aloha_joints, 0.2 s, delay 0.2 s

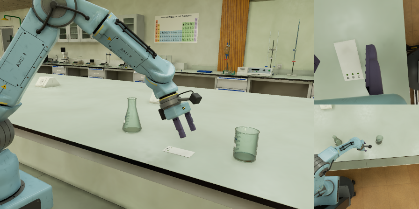R joints 56 27 15 102 -55 46 -117, 409 -436 90, 1 -45 -89, -100 -4 1, 72. Torso joints 409. Camera -197 -723 322, 83 52 -21, 54 -84 2
[0.982, 0.479, 0.265, 1.787, -0.955, 0.794, -2.043, 1.00, 0.409]

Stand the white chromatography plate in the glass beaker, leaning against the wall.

[1.097, 0.629, 0.395, 1.567, -0.746, 1.058, -2.403, 1.00, 0.409]
